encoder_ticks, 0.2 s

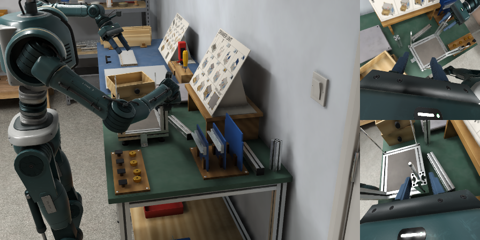R joints 53 25 -68 84 93 -53 -50, 484 42 976, 0 77 -64, 100 0 0, 46. L joints 77 108 -73 135 107 -51 -16, 353 321 1153, 49 -42 -76, -64 -77 1, 56. Torso joints 506. Base. Camera 239 -1580 1641, 17 90 -41, 98 -20 -2
2655,2335,1279,3008,3102,1442,1484,46,2928,3279,1219,3584,3270,1462,1866,56,506,0,0,2048

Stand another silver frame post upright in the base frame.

2655,2336,1279,3008,3103,1441,1484,46,2927,3277,1220,3582,3268,1461,1870,53,506,0,0,2048
